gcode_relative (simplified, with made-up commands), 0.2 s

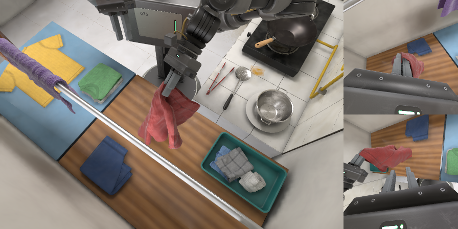R 409 -31 1243, 53 26 -81, -14 -91 -38, 28. L 559 138 1211, 76 -34 -55, -62 -63 -46, 2. Base. Camera 841 224 1751, -37 -9 -93, -22 98 -1

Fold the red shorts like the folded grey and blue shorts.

T1 G91 G1 X-2.8 Y2.4 Z-15.1 A1.9 B-2.7 C-0.3 S28.0
T2 G91 G1 X9.6 Y1.7 Z10.8 A6.6 B-2.1 C-2.2 S0.0
